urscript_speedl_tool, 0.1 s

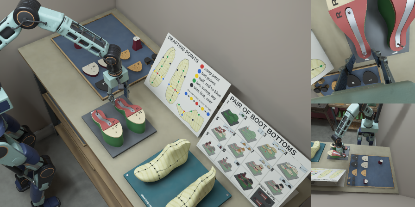R -162 1248 1062, 3 100 3, -81 4 -59, 63. Base. Camera 1323, 1 77 64, 100 -1 0

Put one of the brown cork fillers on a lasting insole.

speedl(in_tool([-0.147, -0.093, -0.028, -0.01, -0.03, 0.40]), a=5)
rq_move(139)
set_base([0.000, 0.000, 0.00])
